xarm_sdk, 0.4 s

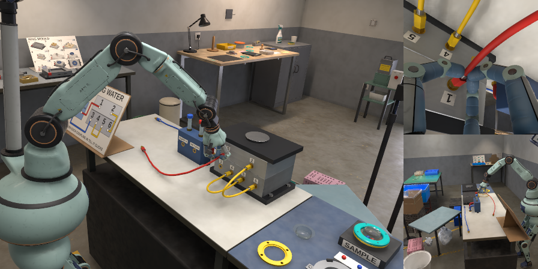R 548 -272 975, 37 3 -93, -5 100 1, 3, tips 0 -18 132, 4 1 132, -4 6 133. Base. Camera -357 -1106 1612, 63 66 -40, 74 -67 7
arm.set_servo_cartesian([548.2, -271.8, 975.4, 179.4, 21.8, -177.4])
arm.set_gripper_position(20)
arm.move_thumb(0.0, -17.7, 132.4)
arm.move_index(4.3, 1.2, 132.2)
arm.move_middle(-3.9, 5.6, 132.5)
base.move(0.0, 0.0, 0.0)

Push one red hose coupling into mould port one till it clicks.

arm.set_servo_cartesian([563.8, -271.8, 976.3, 179.5, 22.0, -177.1])
arm.set_gripper_position(98)
arm.move_thumb(0.0, 3.2, 117.0)
arm.move_index(-20.8, -11.8, 104.9)
arm.move_middle(19.9, -11.1, 105.2)
base.move(-0.1, 0.0, 0.0)
